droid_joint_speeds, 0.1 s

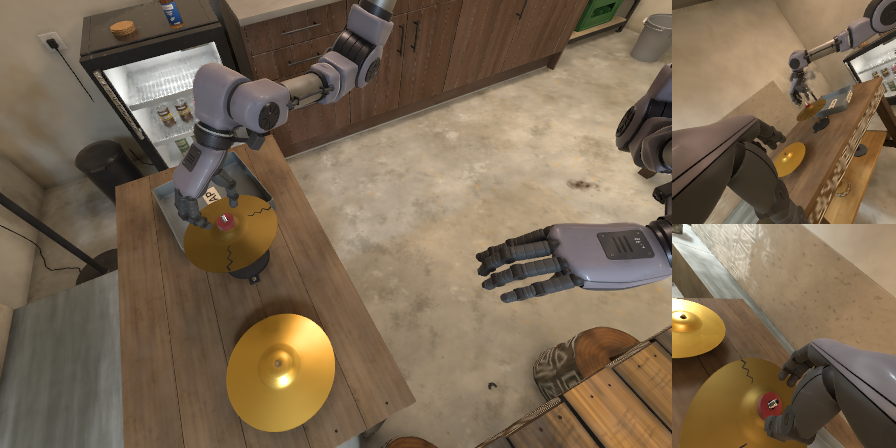R joints 18 16 89 7 -71 14, 576 -400 987, 0 0 -100, 97 -24 0, 48, tips 15 15 124, 23 78 125, 5 78 125, -14 79 122, -35 79 110. L joints 7 3 116 54 -87 -48, 478 112 1044, 17 -35 -92, -40 83 -38, 96, tips 15 12 123, 26 -105 124, 5 -106 125, -16 -106 122, -40 -102 103. Torso joints 594. Base. Camera 767 18 1448, -48 -35 -81, -51 86 -7

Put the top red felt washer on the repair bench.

[0.03, -0.03, -0.23, -0.03, 0.21, -0.03, 0.50, 0.000, 0.000, 0.000, 0.000, 0.000, 0.000, 0.000, 0.000, 0.000, 0.000, 0.000, 0.000, 0.000, 0.000, 0.000, 0.03, -0.02, -0.03, -0.01, 0.00, -0.01, 0.00, 0.000, 0.000, 0.000, 0.000, 0.000, 0.000, 0.000, 0.000, 0.000, 0.000, 0.000, 0.000, 0.000, 0.000, 0.000, 0.000, 0.000, 0.000, 0.00]
